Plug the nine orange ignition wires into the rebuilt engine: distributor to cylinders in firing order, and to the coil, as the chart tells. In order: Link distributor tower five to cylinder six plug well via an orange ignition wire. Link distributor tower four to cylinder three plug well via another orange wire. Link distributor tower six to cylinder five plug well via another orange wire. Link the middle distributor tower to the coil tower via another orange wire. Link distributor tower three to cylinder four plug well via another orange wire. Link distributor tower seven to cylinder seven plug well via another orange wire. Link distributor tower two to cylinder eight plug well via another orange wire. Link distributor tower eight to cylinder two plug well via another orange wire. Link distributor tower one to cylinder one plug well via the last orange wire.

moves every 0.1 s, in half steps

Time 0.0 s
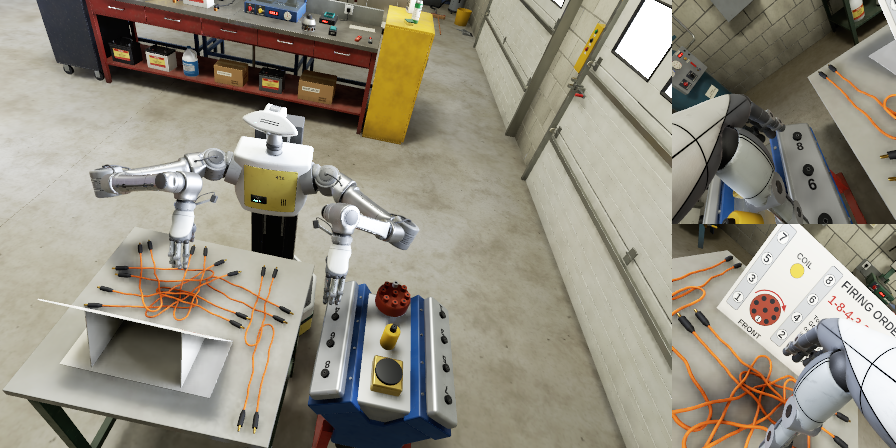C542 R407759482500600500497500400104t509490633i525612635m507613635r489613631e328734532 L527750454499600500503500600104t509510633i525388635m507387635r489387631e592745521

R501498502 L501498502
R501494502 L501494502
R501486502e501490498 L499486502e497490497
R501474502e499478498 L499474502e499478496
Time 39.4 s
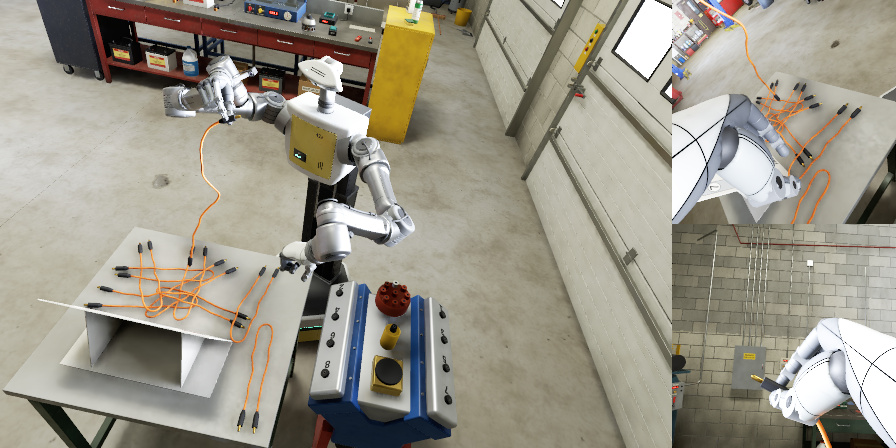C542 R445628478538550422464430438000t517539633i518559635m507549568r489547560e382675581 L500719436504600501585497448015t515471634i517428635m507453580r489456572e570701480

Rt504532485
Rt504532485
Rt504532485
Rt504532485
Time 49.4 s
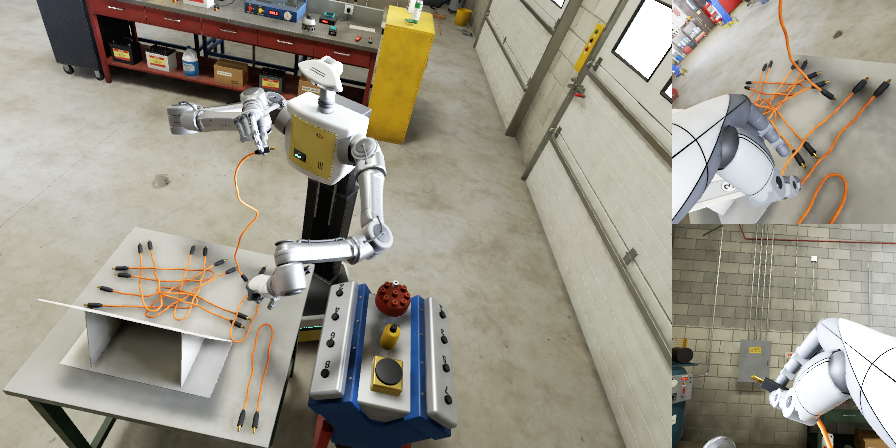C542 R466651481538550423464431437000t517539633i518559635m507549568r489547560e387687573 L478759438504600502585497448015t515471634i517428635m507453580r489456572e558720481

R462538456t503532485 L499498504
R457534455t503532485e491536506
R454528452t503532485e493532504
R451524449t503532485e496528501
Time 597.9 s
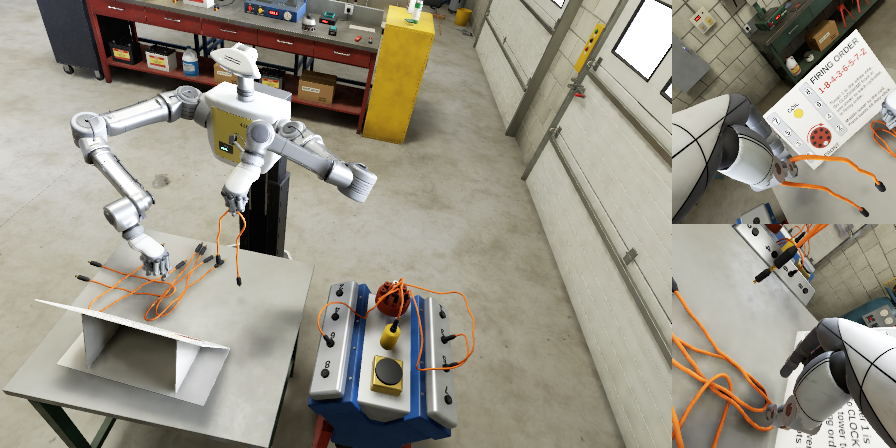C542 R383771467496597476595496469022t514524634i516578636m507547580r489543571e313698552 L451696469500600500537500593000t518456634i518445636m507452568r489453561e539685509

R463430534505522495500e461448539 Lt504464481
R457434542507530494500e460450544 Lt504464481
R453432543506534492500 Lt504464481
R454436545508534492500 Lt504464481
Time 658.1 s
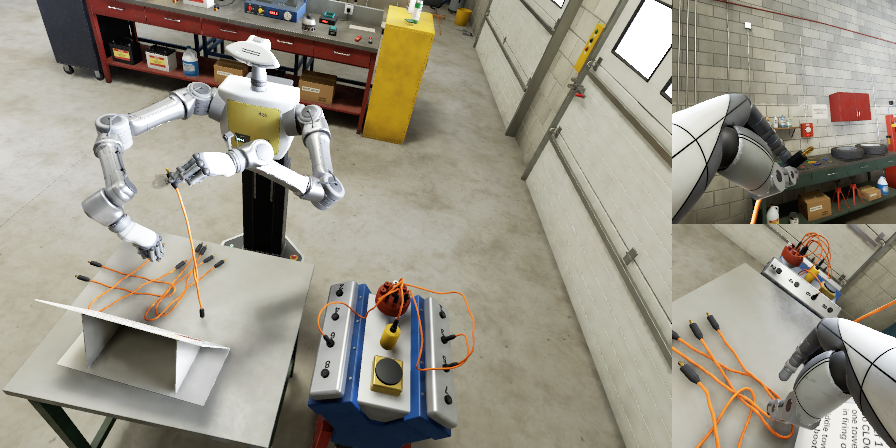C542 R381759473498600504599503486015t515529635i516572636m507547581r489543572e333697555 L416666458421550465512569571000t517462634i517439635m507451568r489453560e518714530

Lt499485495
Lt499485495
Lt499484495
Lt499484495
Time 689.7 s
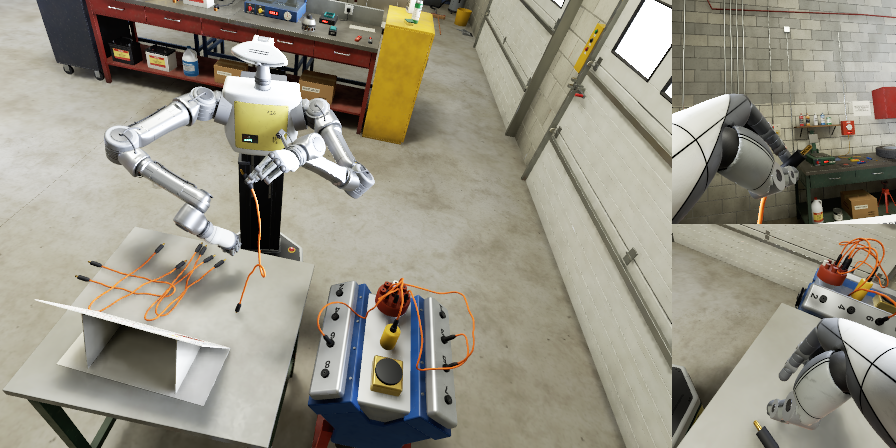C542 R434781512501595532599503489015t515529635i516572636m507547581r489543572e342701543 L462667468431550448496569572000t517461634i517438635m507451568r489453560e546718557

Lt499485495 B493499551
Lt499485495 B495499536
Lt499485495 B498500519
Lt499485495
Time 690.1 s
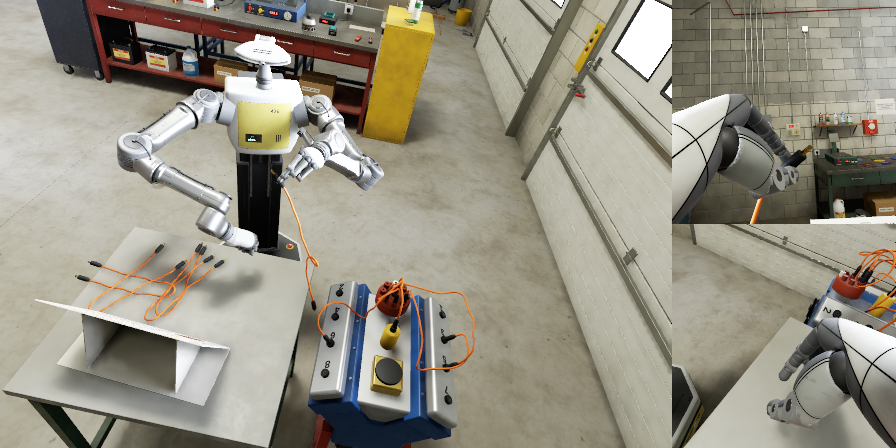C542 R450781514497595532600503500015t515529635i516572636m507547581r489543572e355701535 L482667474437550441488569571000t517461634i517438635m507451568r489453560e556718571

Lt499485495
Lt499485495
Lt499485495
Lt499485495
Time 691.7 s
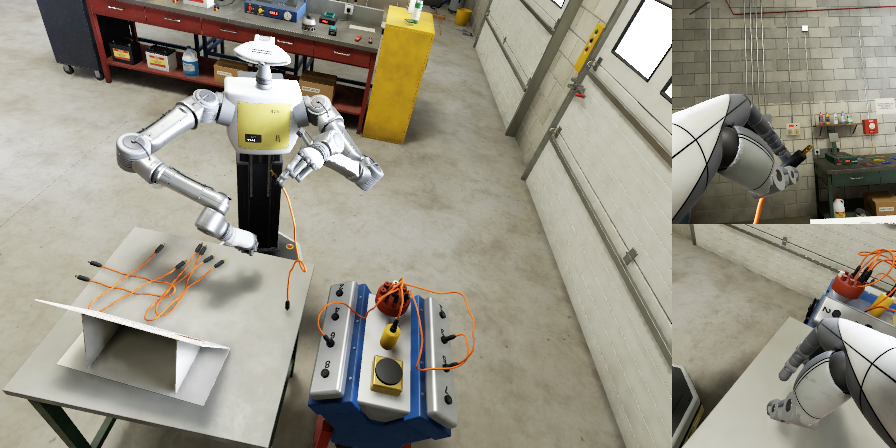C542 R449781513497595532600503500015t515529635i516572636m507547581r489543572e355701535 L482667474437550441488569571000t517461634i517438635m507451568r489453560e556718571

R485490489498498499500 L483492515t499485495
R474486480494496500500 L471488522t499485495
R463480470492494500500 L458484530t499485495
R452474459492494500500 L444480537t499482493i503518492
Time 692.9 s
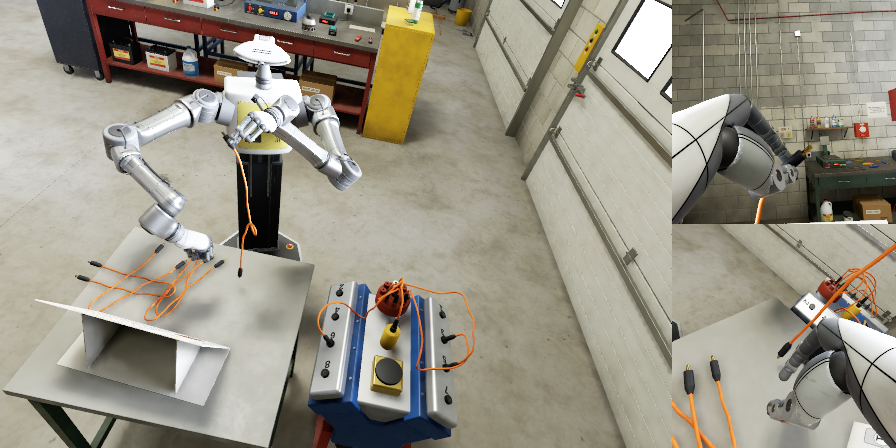C542 R415764481497599510599502516015t515529635i516572636m507547581r489543572e344696539 L442655497437550440487569571000t517460633i517440635m507451568r489453560e533712559

R444470451490492501500 L438488541t501468484e459480486
R456474460490494501500 L452498531t501468485
R470480471492496500500 L468512521t501469485
R479486483494496502500 L482526509t501469485
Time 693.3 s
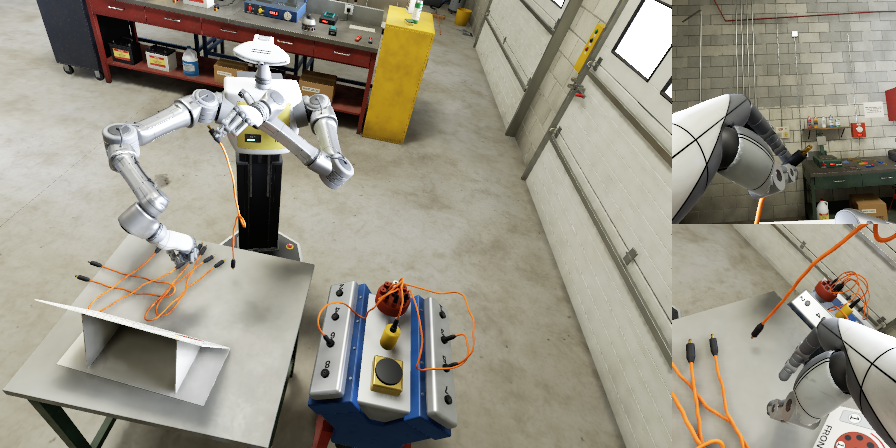C542 R406760472497600504598502520015t515529635i516572636m507547581r489543572e345695539 L433657502438550440487569571000t517460633i517439635m507451568r489453560e526710556

R487492491 L491536496t501472487i506529485
L500544485t500477490i505524489m500500499r500500499
L509548477t498485495i503516494
R503496503 L511548470t498487495i502514494
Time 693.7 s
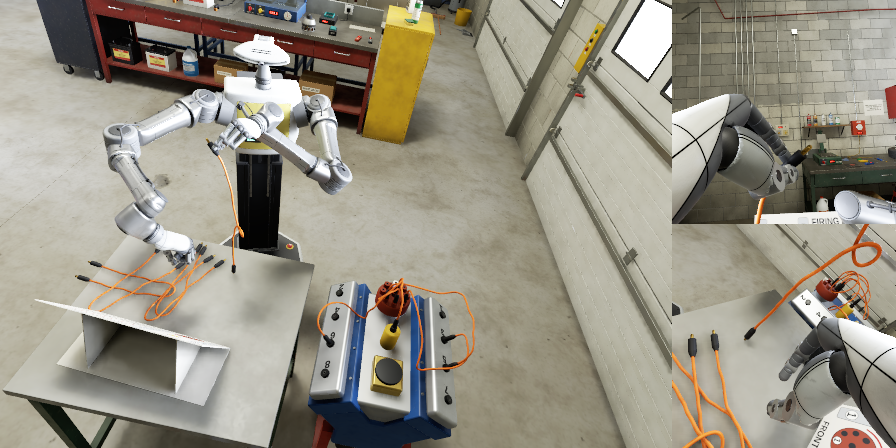C542 R405759471497600503598503521015t515529635i516572636m507547581r489543572e345695539 L432665499438550440487569571000t517460633i517439635m507451567r489453560e525717557

L513546463t498486495
L516544457t499486495e518532512
L518542450t499482494i503517493m500500501
L520538443t500478492i504521491r500500501
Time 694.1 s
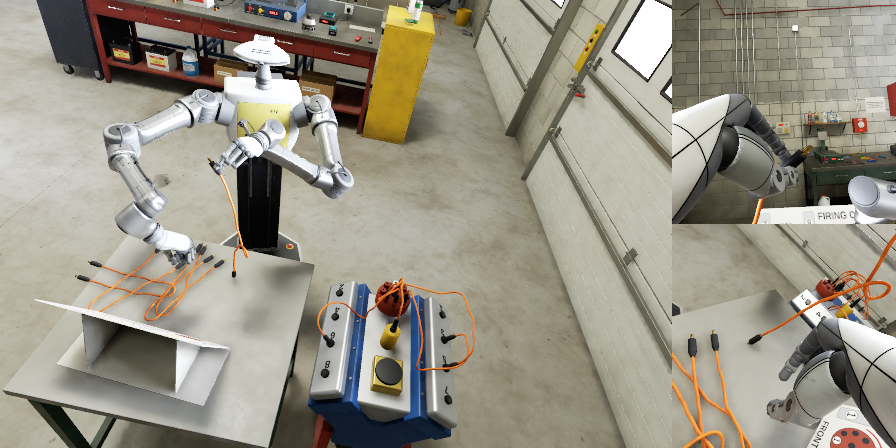C542 R405759471496600503598503521015t515529635i516572636m507547581r489543572e345695539 L436676488438550440488569571000t517461634i517439635m507451567r489453559e528724560

L522532441t499483494i503515494
L525528436t498485495i502514495
L526524431t499482493i503517493
L527520429t499478492i503521491e502496499
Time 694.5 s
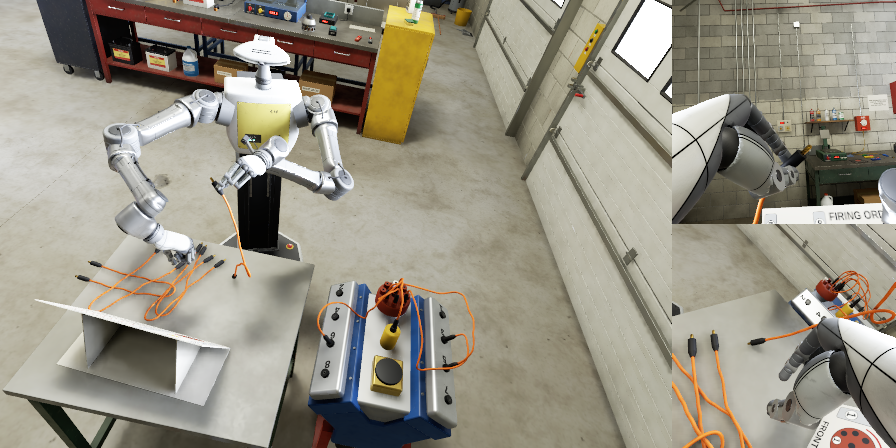C542 R405759471496600503598503521015t515529635i516572636m507547581r489543572e345695539 L440681475437550440488569571000t517461634i517439635m507451568r489453560e529727561

L525518429t500475489i505525488
L526516433t501472487i506528486
L522512441t501469486i506531484
L518508452t501468485i506532483
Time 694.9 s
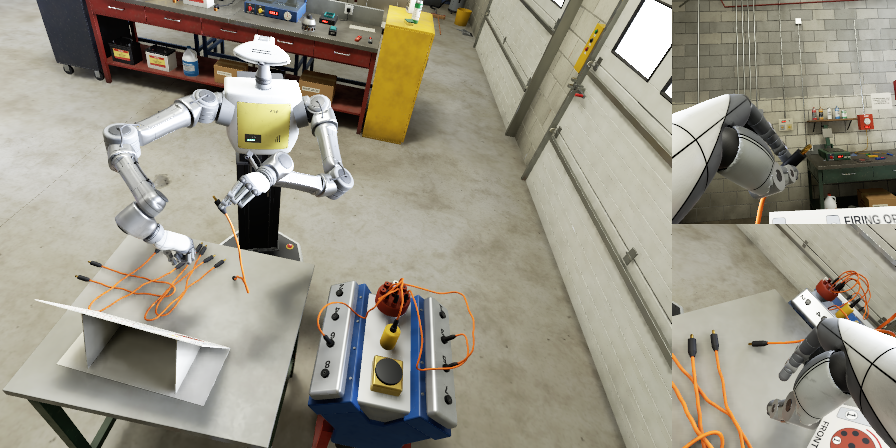C542 R405759471496600503598503521015t515529635i516572636m507547581r489543572e345695539 L445686459437550441488569571000t517460633i518439635m507451568r489453560e528725560

L514506465t501468485
L511504479t501469485i506530484
L508500490t501469485i505530484
Lt502468485i506531483
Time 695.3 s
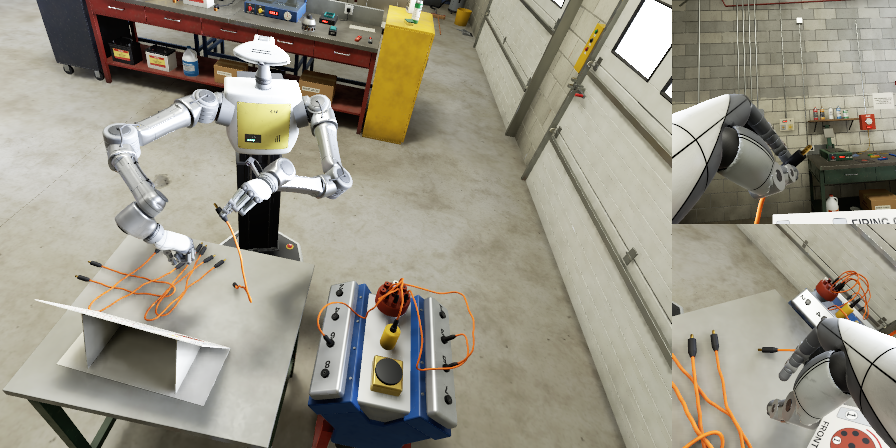C542 R405759471496600503598503521015t515529635i516572636m507547581r489543572e345695539 L447687454437550440487569571000t517460633i518439635m507451568r489453560e527724560

Lt501468485
L503498503t501468485
Lt501468485
Lt501468485
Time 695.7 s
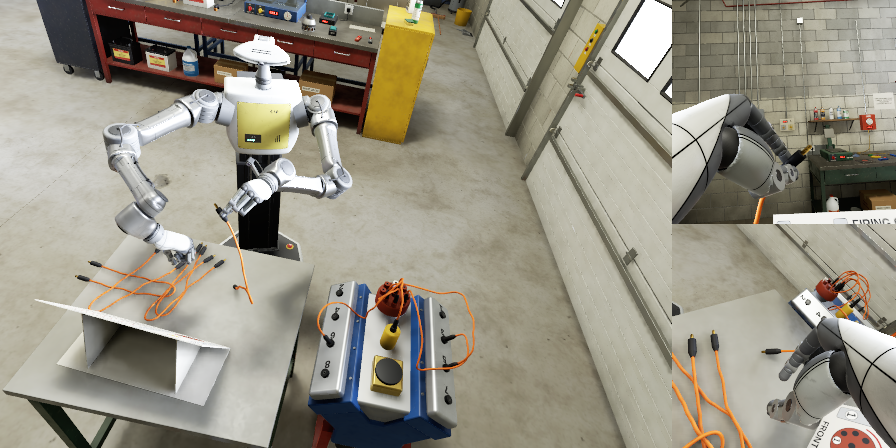C542 R405759471496600503598503521015t515529635i516572636m507547581r489543572e345695539 L447687454437550440487569571000t517460633i517440635m507451568r489453560e527724560

Lt501468485
R503498503 Lt501468485
L503496505t501468485
R503496505 Lt501468485
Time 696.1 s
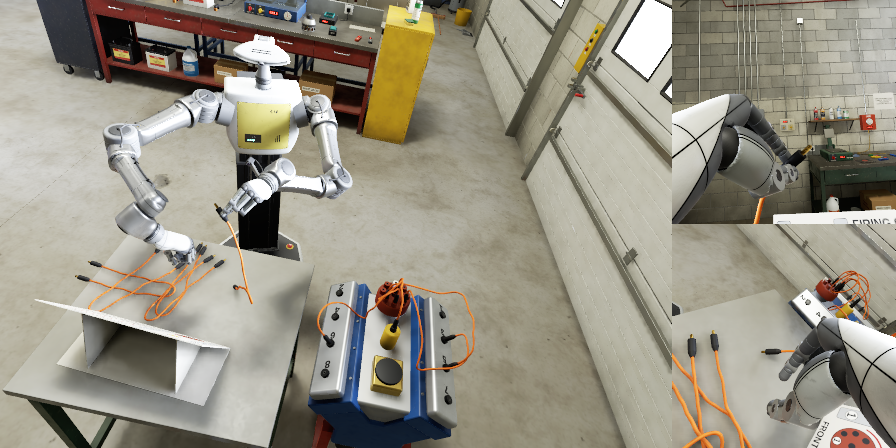C542 R405759471496600503598503521015t515529635i516572636m507547581r489543572e345695539 L447687455437550440487569571000t517460633i517440635m507451568r489453560e527724560

Lt501468485
L503498503t501468485
Lt501468485
Lt501468485
Lt501468485
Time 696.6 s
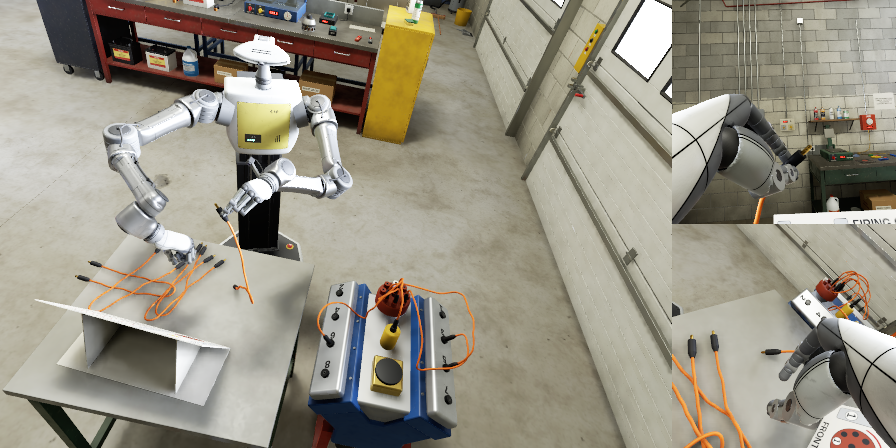C542 R405759471496600503598503521015t515529635i516572636m507547581r489543572e345695539 L448687454437550440487569571000t517460633i517440635m507451568r489453560e527724560

Lt501468485
Lt501468485
Lt501468485
Lt501468485
Lt501468485
Lt501468485
Lt501468485
Lt501468485
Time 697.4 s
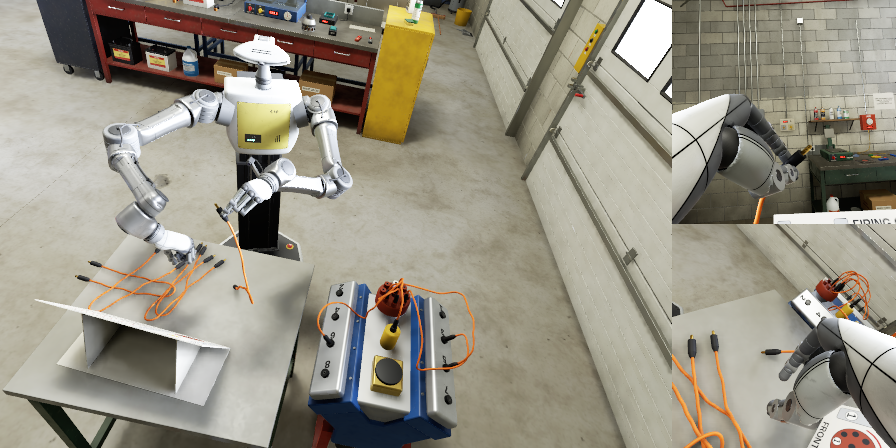C542 R405759471496600503598503521015t515529635i516572636m507547581r489543572e345695539 L448687454437550440487569571000t517460633i517440635m507451568r489453560e527724560

Lt501468485
Lt501468485
Lt501468485
Lt501468485
Lt501468485
Lt501468485
Lt501468485
R505498503 L502498506t501468485
R516500504 L499500511t501468485
R531504508498498499500e518504489 L497500519t501468485
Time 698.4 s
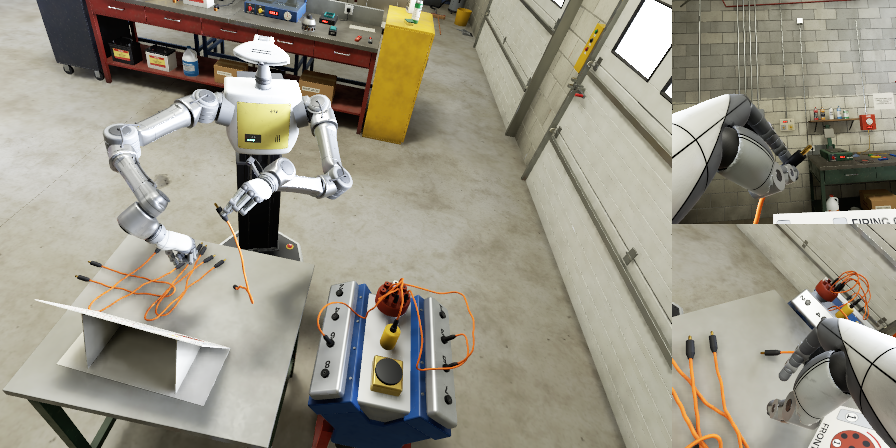C542 R406759471496600503598503521015t515529635i516572636m507547581r489543572e346695539 L447687455437550440487569571000t517460633i517440635m507451568r489453560e527725560

R552508511493494498500e523502486 L493502529t501468485
R572512514491492498500 L493504535t501468485
R583512516491492498500 L492502531t501468485
R587514517493494498500 L495502520t501468485
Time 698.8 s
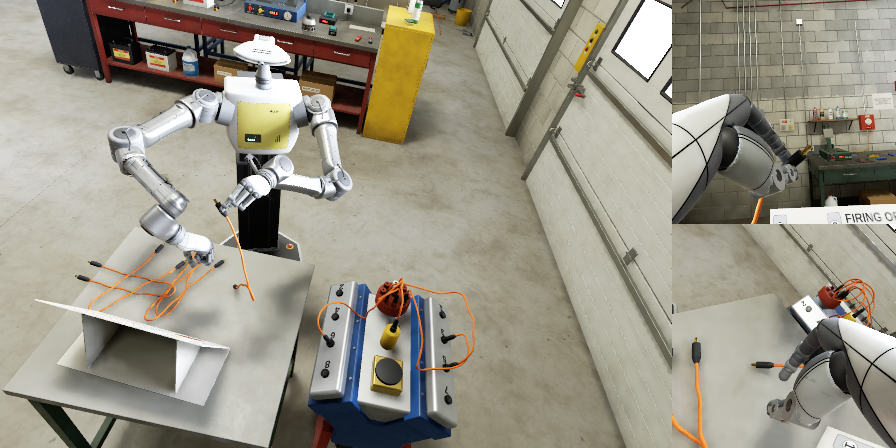C542 R422762474498600497597503526015t515529635i516572636m507547581r489543572e350696537 L445688461437550440487569571000t517460633i517440635m507451568r489453560e527728561

R586514515493492498500 L497500511t501468485
R586518515491492496500e543512481 Lt500468485
R585520515491492496500 Lt500472487i506527486
R581524516491492496500 Lt498480492i504520491m500500499r500500499
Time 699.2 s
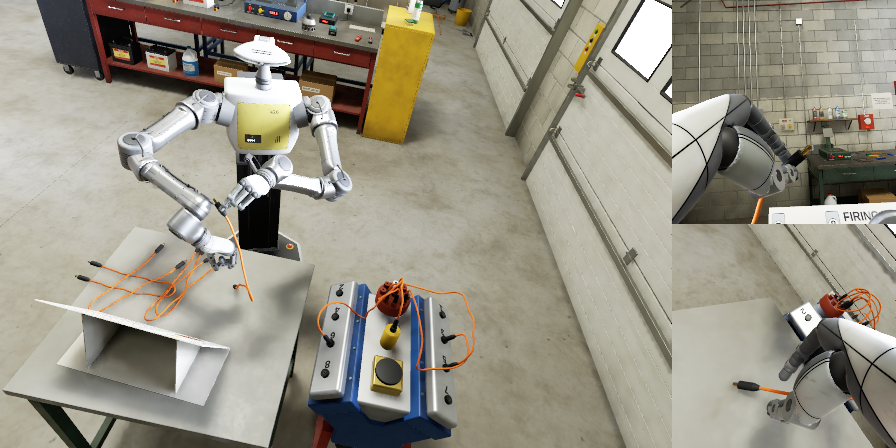C542 R439766476500600492595502531015t515529635i516572636m507547581r489543572e358698533 L445688461437550440487569571000t517460633i517439635m507451568r489453560e527729561

R570532515491494498500 L503496503t497487495i502514494
R557538512493494498500 Lt497487495
R540532510495494497500 Lt497486495i500514494
R524520506 Lt498485495
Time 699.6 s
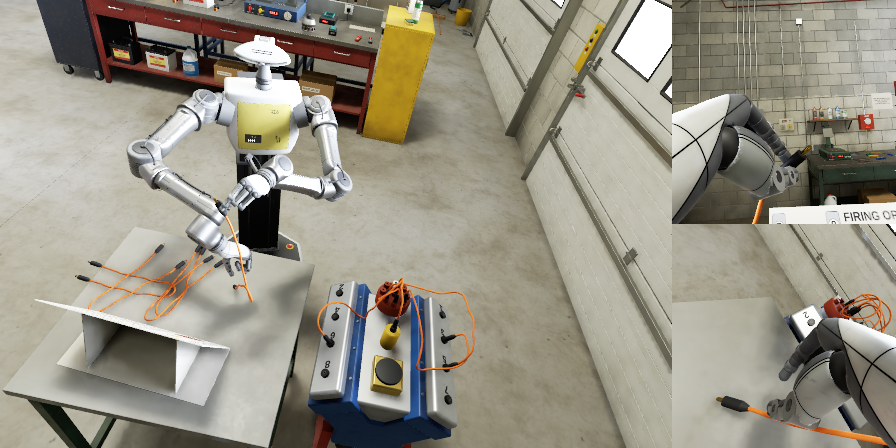C542 R449773478502599489594502535015t515529635i516572636m507547581r489543572e365704531 L445688461437550440487569571000t517462634i517439635m507451567r489453560e527729561

R509508504498500499500 Lt498485495m500500501
Lt498484495
R501498504498500501500 Lt498484495
Lt498484495
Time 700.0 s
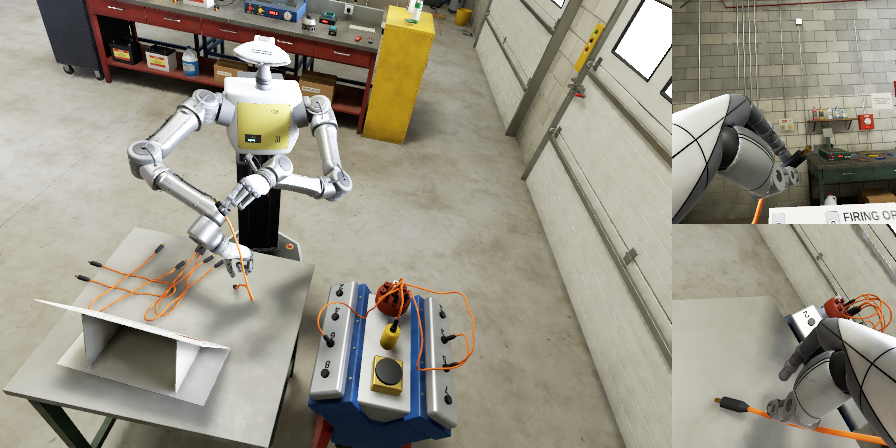C542 R451775478502599487594502535015t515529635i516572636m507547581r489543572e365704531 L445688462437550440487569571000t517462634i517439635m507451568r489453559e527729561

Lt498484495
Lt498484495r500500501
Lt498484495
Lt498484494
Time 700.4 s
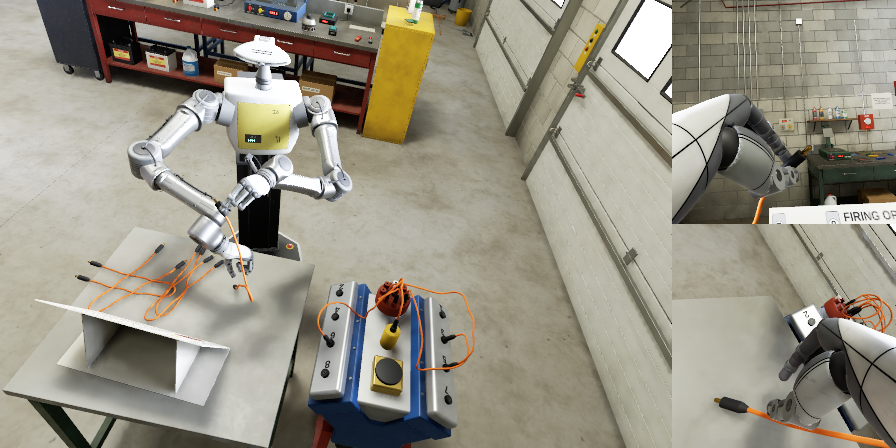C542 R451775478502599487594502535015t515529635i516572636m507547581r489543572e365704531 L445688461437550440487569571000t517462634i517439635m507451568r489453560e527729561

Lt498484494
Lt498484494
Lt498485495
Lt498485495
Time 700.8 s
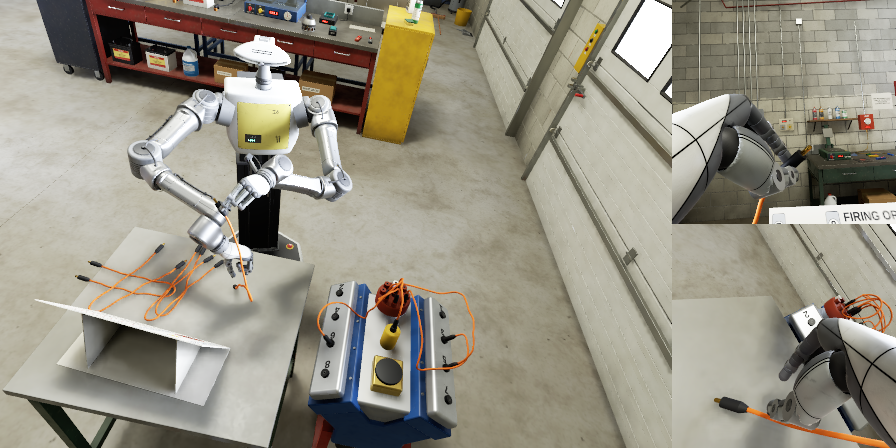C542 R451775478502599487594502535015t515529635i516572636m507547581r489543572e365704531 L445688461437550440487569571000t517462634i517439635m507451568r489453560e527729561

Lt498485495
Lt498485495
Lt498485495
R499500504 Lt498485495
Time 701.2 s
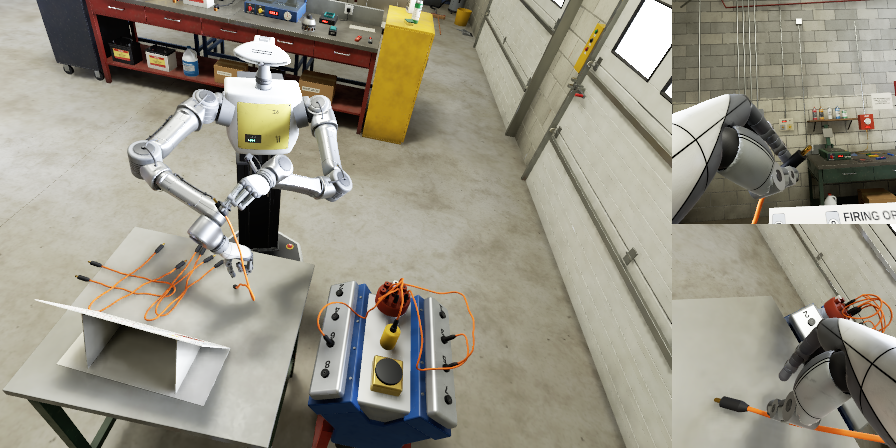C542 R451775478502599487594502535015t515529635i516572636m507547581r489543572e365704531 L445688461437550440487569571000t517462634i517439635m507451568r489453560e527729561

R498508507 Lt498485495
R494518510e504508499 Lt498484495
R489534515 Lt498484495e504492499
R484546519502502499500 Lt498484494
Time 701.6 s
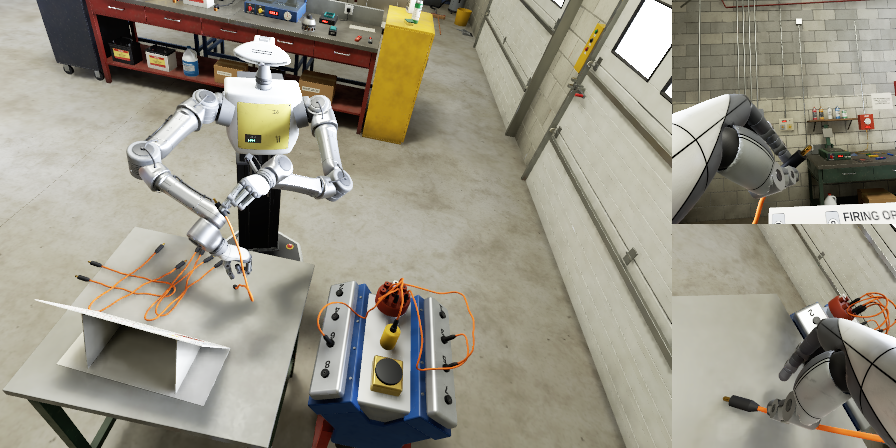C542 R449780480502599488594502535015t515529635i516572636m507547581r489543572e364705532 L445688461437550440487569571000t517462634i517439635m507451568r489453560e528728561

R483554521502502501500 Lt498484494
R484554519 Lt498484494
R490548509 Lt498485495
R496542501 Lt498485495
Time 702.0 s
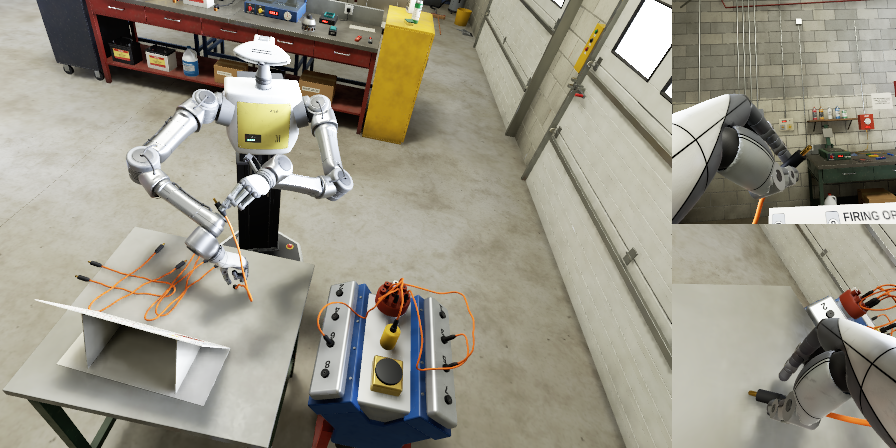C542 R446790482502599489594502534015t515529635i516572636m507547581r489543572e362712533 L445688461437550440487569571000t517462634i517439635m507451568r489453560e528728561

R503530495 Lt498485495
R505522495 Lt498484494
R503512495 Lt498484494
R503504497 Lt498484494
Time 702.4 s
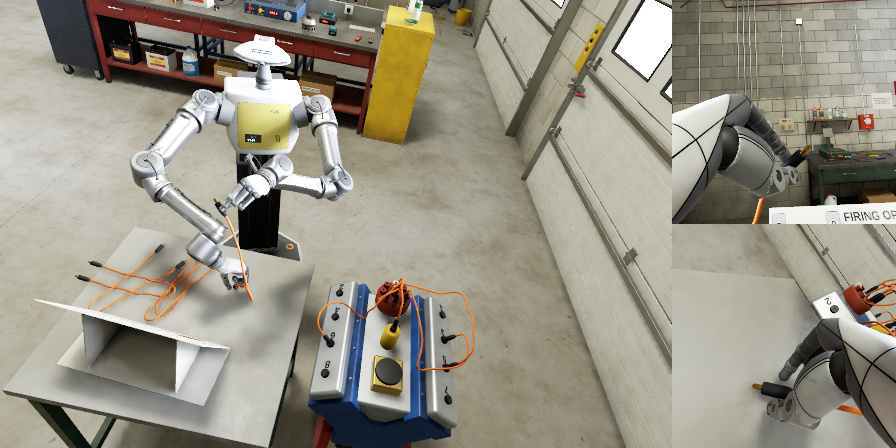C542 R446796480502599489594502534015t515529635i516572636m507547581r489543572e364716533 L445688461437550440487569571000t517461634i517439635m507451568r489453560e528728561

R502500499 Lt498485495
Lt498485495i503514495
Lt498485495
Lt497484494
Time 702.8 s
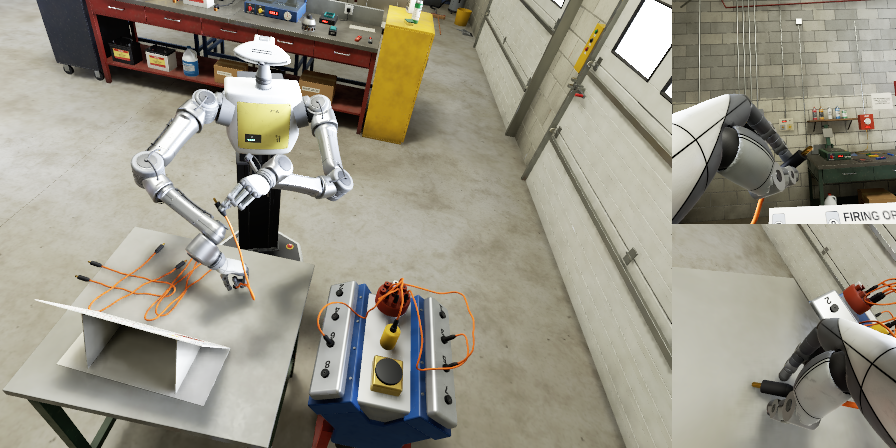C542 R446796480502599489594502534015t515529635i516572636m507547581r489543572e365716533 L445688461437550440487569571000t517461634i519439635m507451568r489453560e528728561

Lt497485495
Rt501505500i500496500 Lt497485495
Rt501507500i500494500 Lt498485495
Rt501507500 Lt498485495
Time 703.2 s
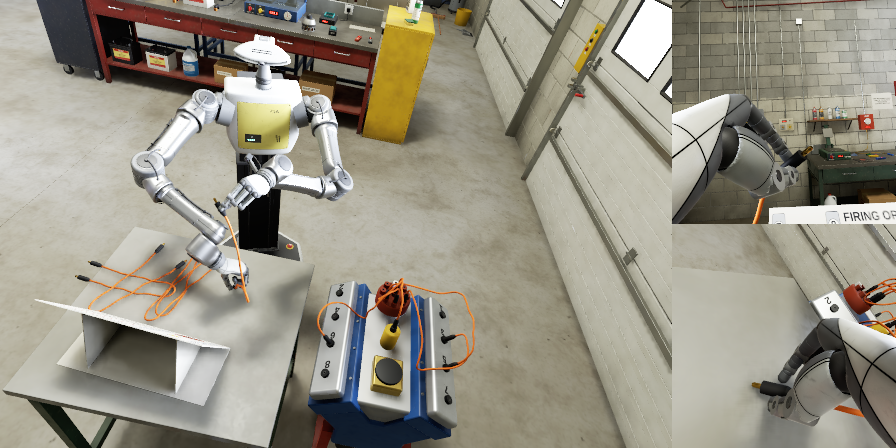C542 R446796480502599489594502534008t516534635i516568636m507547580r489543572e365716533 L445688461437550440487569571000t517461634i519438635m507451568r489453560e528728561

Rt501506500i501494500 Lt498485495
Rt501506500i501494500 Lt498485495
Rt501506500i501494500 Lt498485495
Rt501512496i502488496m500500498r500500499 Lt498485495
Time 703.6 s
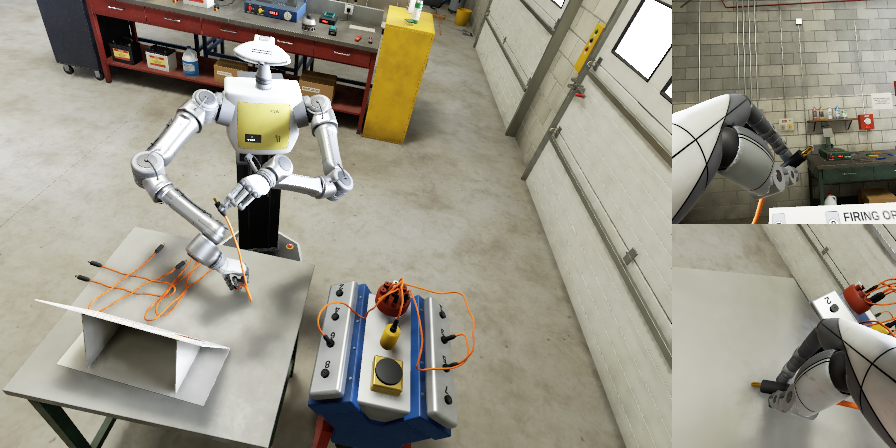C542 R446796480502599489594502534002t516537636i517565637m507547580r489543572e365716533 L445688461437550440487569571000t517461634i519438635m507451568r489453560e528728561

Rt503525489i504475489m500500496r500500497 Lt498485495
Rt505536481i507465480 Lt498485495
Rt504535482i506467482m500500496r500500497 Lt498485495
Rt504535483i506467482m500500497r500500497 Lt499485495
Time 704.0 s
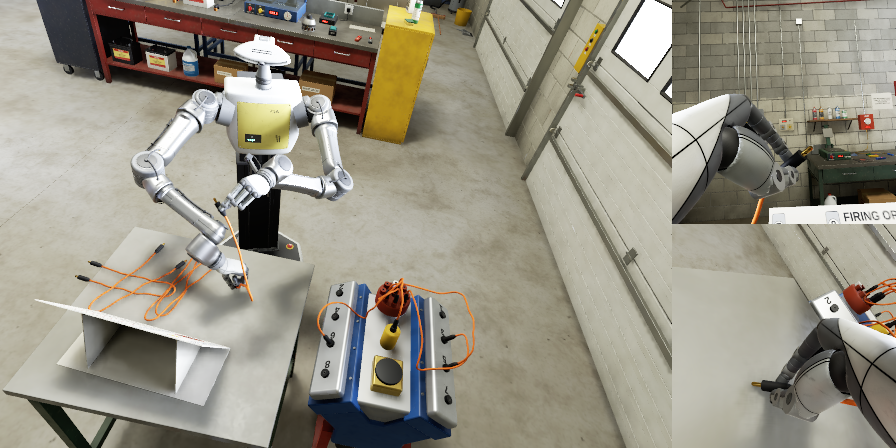C542 R446796480502599489594502534000t517541633i518561635m507547576r489543568e365716533 L445688461437550440487569571000t517461634i519438635m507451568r489453560e528728561

Rt504533484m500500497r500500497 Lt499485495
Rt504533484m500500497r500500497 Lt499485495
Rt504533484m500500497r500500497 Lt499485495
Rt504533484m500500497r500501497 Lt499485495
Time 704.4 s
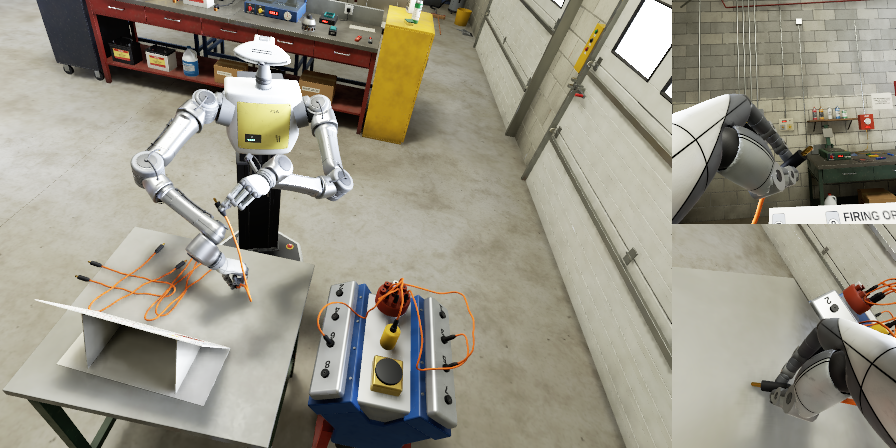C542 R446796480502599489594502534000t517541634i518561635m507547573r490543565e365716533 L445688461437550440487569571000t517461634i519438635m507451568r489453560e528728561

Rt504533484m500500497r500501497 Lt499485495
Rt504534484m500500497 Lt499485495
Rt504534484m500501497r500501498 Lt499485495
R501494504t504533484 Lt499485495
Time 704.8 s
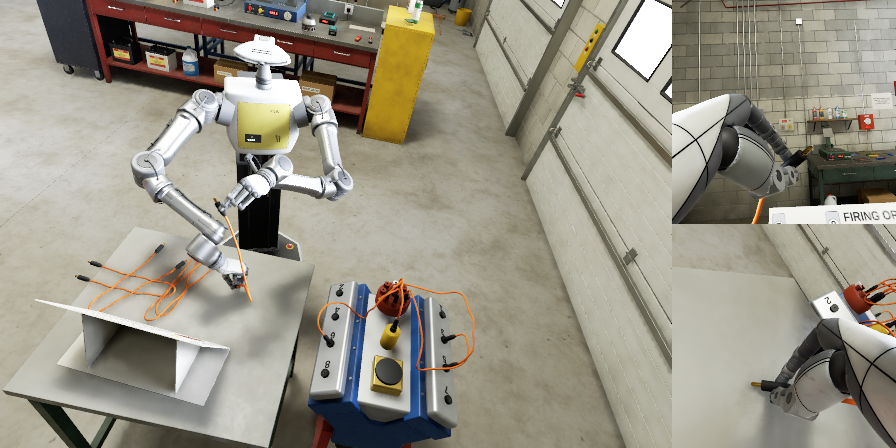C542 R446796480502599489594502534000t517541634i518561635m507548568r489545561e365716533 L445688461437550440487569571000t517461634i519438635m507451568r489453560e528728561

R501490504t504533484m500501499r499501499 Lt499485495
R501478502t504533484r499502499 Lt500485495
R501464502t504533484e505480495 Lt500485495
R501458504t504533484 Lt500485495i501514495
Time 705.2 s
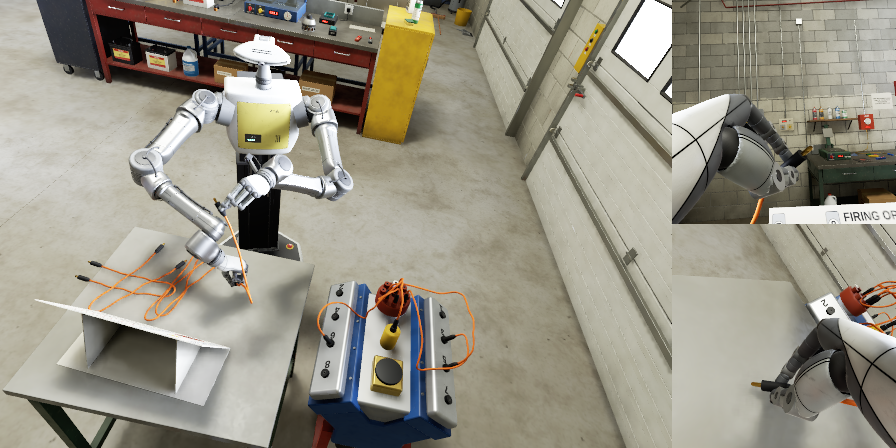C542 R446791480502599488594503534000t517541634i518561635m507548568r489547560e364713533 L445688461437550440487569571000t517461634i519438635m507451568r489453560e528728561

R501464504t504533484 Lt500485495
R501476502t504533484 Lt500485495
R502486501t504533484 Lt500485495
Rt504533484 Lt500485495
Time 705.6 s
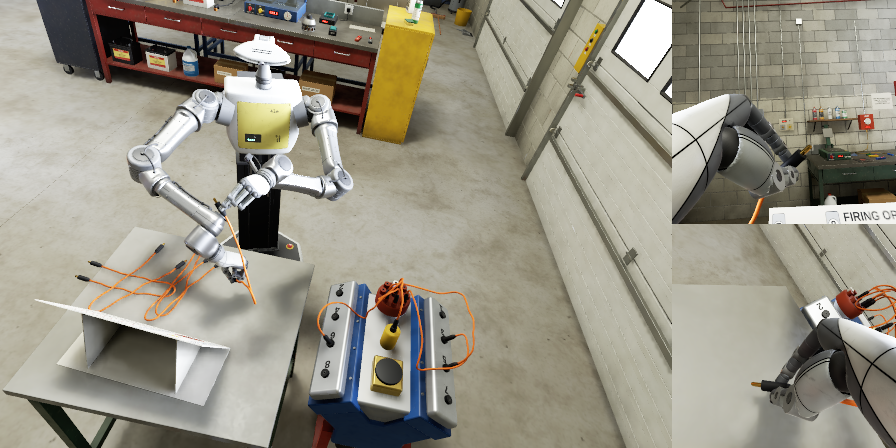C542 R446787480502599488594502534000t517541634i518561635m507548568r488547560e363710533 L445688461437550440487569571000t517461634i518438635m507451568r489453560e528728561

Rt504533484 Lt500485495
Rt504533484 Lt500485495i502515494
Rt504533484 Lt500485495
Rt504533484 Lt500485495
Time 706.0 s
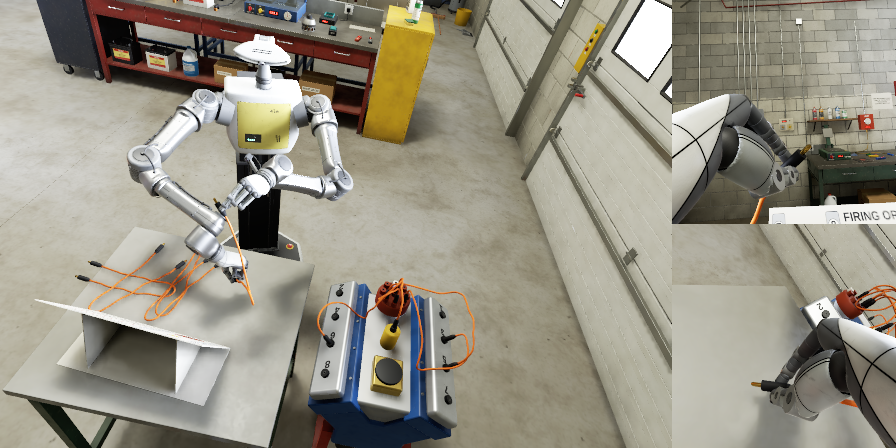C542 R446787480502599488594502534000t517541634i518561635m507548568r488547560e363710533 L445688461437550440487569571000t517461634i517438635m507451568r489453560e528728561

Rt504533484 L505500505499502498500t500485495
Rt504533484 L513506509500504494500t500485495
Rt504533484 L524516514503508487500t500485495
Rt504533484 L537530521505514478500t500485495
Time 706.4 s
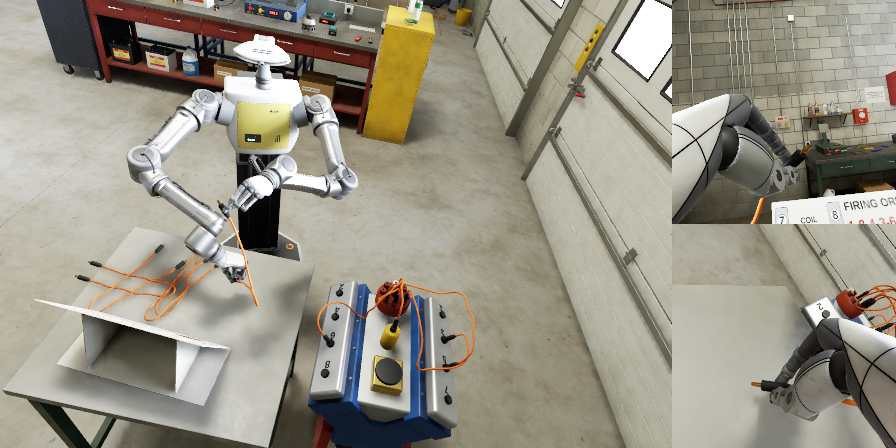C542 R446787480502599489594502534000t517541634i518561635m507548568r488547560e363710533 L448691463439555443495569572000t517461634i517438635m507451568r489453560e533726562

R501492504500502500500t504533484 L546538525506518474500t500481493i503518493
R501482504500508500500t504533484 L553542528507520471500t501478491i504521491
R502466506500514500500t504533484 L553542528507522469500t502474489i505524489
R502446506499522498500t504533484 L553544530507524469500t502471487i505527486
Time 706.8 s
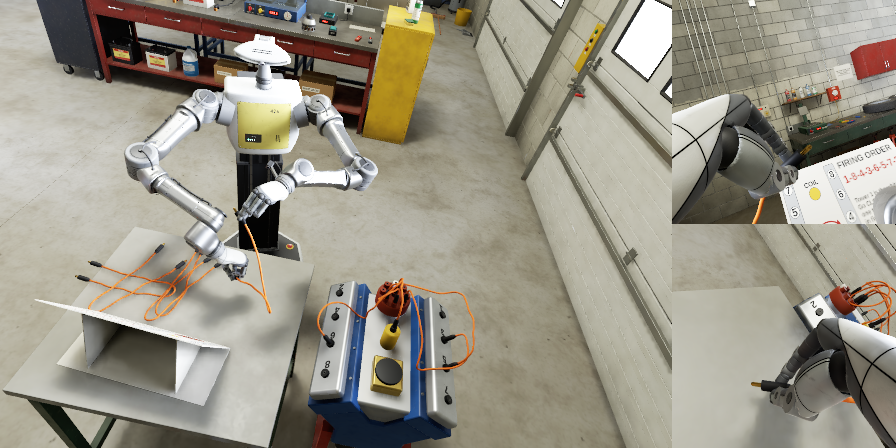C542 R446783480501599489596502527000t517541634i518561635m507548568r488547560e361708533 L458701469444569454519565574000t517460633i517439635m507451568r489453560e550716566

R502430506499528498500t504533484e478446504 L553540530505526470500t502469486i505531484
R502422506499532498500t505533484e474438505 L556536531505526470500t503468484i507532483
R502420508499534498500t505533484 L558530532503528472500t502468484i506531483
R502420508499534498500t505533484 L563524535501528473500t502468484
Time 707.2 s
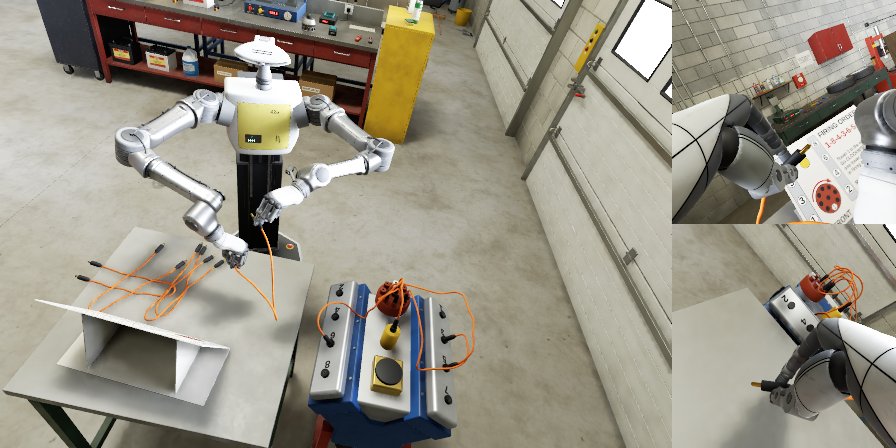C542 R447767481499599488600501504000t517541634i518561635m507548568r488547560e355696535 L469710475451580465545557569000t517459633i517439635m507451568r489453560e564697573

R502420508499534498500t505533484 L567512534497528474500t502469485
R500424508499532498500t505533484 L569506534496524476500t502469485e522400536
R500424508499532496500t505533484 L565502537493524479500t502469485
R502424508498534499500t505533484 L561506542490528478500t502469485
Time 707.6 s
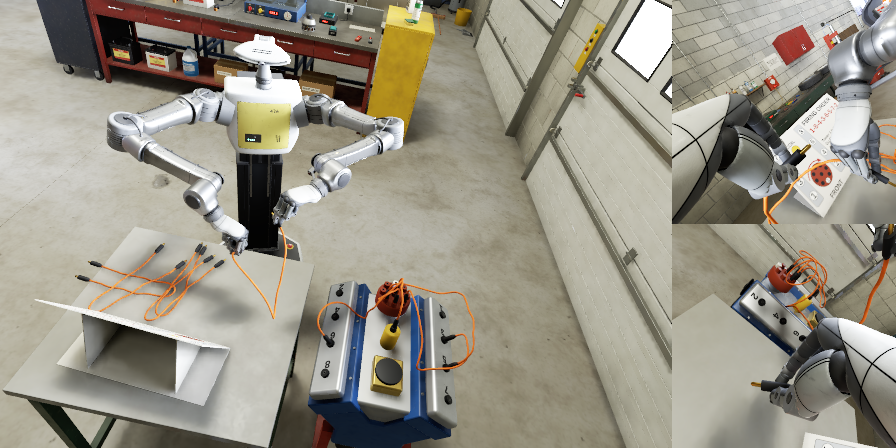C542 R446751482498599488598499481000t517541634i518561635m507548568r488547560e350684537 L483712482459586469564551557000t517459633i518439635m507451568r489453560e571678582

R504424509499534498500t505533484 L564506541486528479500t502469485
R503422512499534498500t505533484e497454511 L566506541484528479500t502469485
R503424518499534498500t505533484 L567508543480526480500t502469485
R502422524499534498500t505533484 L567506543477524483500t502469485
